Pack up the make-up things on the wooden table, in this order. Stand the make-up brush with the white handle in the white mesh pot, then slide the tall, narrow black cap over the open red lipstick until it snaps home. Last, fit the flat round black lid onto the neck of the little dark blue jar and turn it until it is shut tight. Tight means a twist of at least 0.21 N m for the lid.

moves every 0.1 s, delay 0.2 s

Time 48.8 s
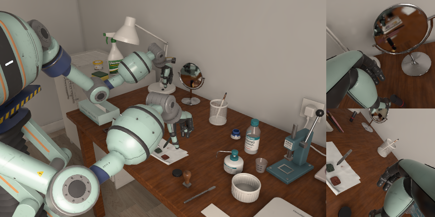C527 R514626447511599501547494588050t515514624i524580625m506579625r490540566e450598359 L504630580500600500469500405036t515479625i523428625m506428625r490460566e426612522

R494497500500502505500e505492505
R496498500500501503500e504495505
hold
hold
hold
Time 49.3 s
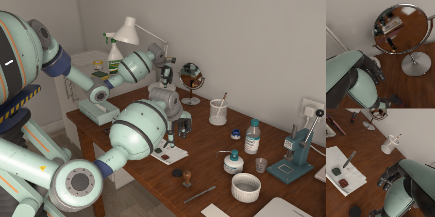C527 R511625446500600500550500586050t515514624i524580625m506579625r490540566e453595360 L504630580500600500469500405036t515479625i523428625m506428625r490460566e426612522

hold
hold
R499500499
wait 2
R498499500
hold
Li500499501
Lt500503501i500494502m500504498
Lt500514501i498484502m499517487
Lt500525501i496474500m499525471
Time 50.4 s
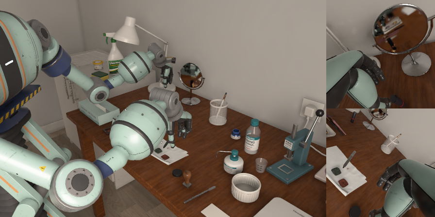C527 R511626446500600500550500586050t515514624i524580625m506579625r490540566e453595360 L504630580500600500469500405036t515479625i523427626m506428625r490460566e426612522

Lt500529498i493475497m500523456
Lt500521497i494482496m501513467
Lm501503483
Lm501501494
Lm500500495
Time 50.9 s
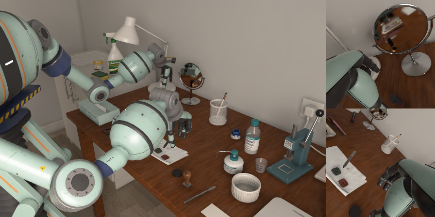C527 R511626446500600500550500586050t515514624i524580625m506579625r490540566e453595360 L504630580500600500469500405069t515510624i516396624m506457580r490460566e426612522

Lm500500496
L499499498t500498501i499508502
L501499492499500498500t500495502i499511502
L503498483499499496500t500492501i500513501
L507497469498499492500t500490501i500511500
